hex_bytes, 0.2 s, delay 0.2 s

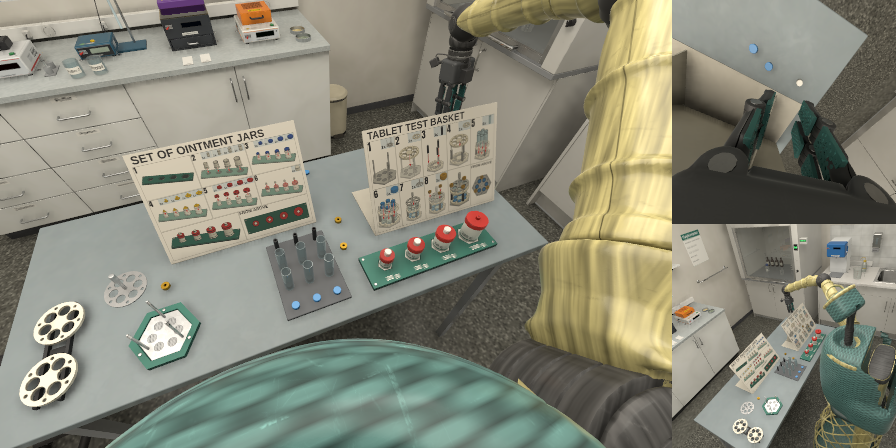R 352 516 875, 5 99 -12, 86 2 51, 34. Base. Head -20 51. Camera 1602, 0 78 62, 100 0 0

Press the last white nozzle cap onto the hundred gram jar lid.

846889A258007DB830B25800800800800800
